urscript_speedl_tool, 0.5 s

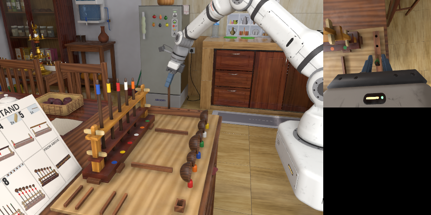R 27 372 1272, -33 94 9, 28 0 96, 26. Base. Camera 542, 0 36 93, 100 1 0

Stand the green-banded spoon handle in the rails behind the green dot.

speedl(in_tool([0.003, 0.000, -0.007, 0.00, 0.00, 0.00]), a=5)
rq_move(255)
set_base([0.000, 0.000, 0.000])
